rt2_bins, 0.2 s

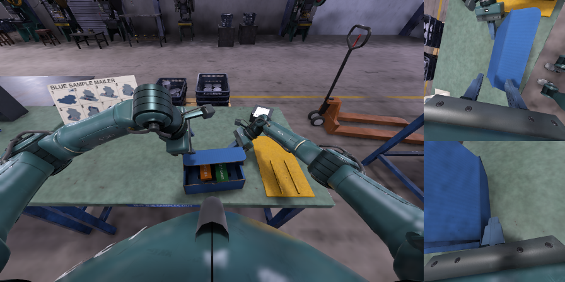R 555 -75 58, -15 71 -69, 98 17 -5, 0. L 410 65 266, 44 -17 -88, -90 -11 -42, 48. Base. Head 0 46. Camera 110 0 585, 70 0 -72, 0 -100 0

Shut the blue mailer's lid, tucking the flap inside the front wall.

0 127 128 128 128 128 128 254 133 96 128 128 127 131 144 128 128 128 128 128
